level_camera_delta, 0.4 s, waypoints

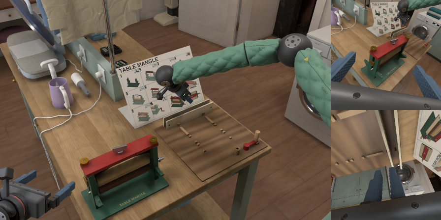R 95 881 1195, 50 81 30, -52 0 86, 14. L -311 667 549, 31 37 88, 94 0 -33, 110. Base. Camera 1032, -1 62 79, 100 1 0

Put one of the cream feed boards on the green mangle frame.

R512551521502497497500 L500500501500500500500 B500500500
